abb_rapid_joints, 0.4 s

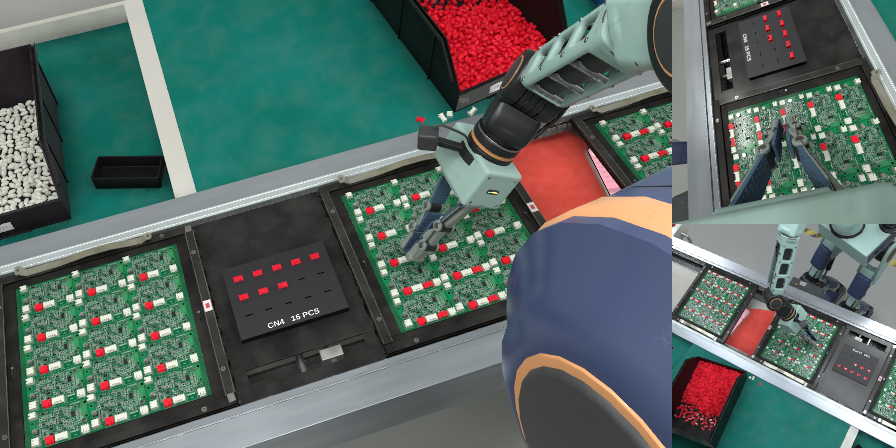R joints -7 40 4 102 38 48 55, 478 228 66, -15 48 -86, 96 29 0, 8. Torso joints 276. Base. Camera -141 300 898, 62 4 -78, -1 -100 -6
MoveAbsJ [-7.4,40.0,4.3,102.3,38.1,48.3,55.5], vmax, fine, tool0;
g_MoveTo 8.0;
Set_torso [276.2];
Set_base [0.0,0.0,0.0];

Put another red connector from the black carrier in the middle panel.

MoveAbsJ [-7.3,40.7,4.4,102.2,38.2,47.8,55.1], vmax, fine, tool0;
g_MoveTo 6.2;
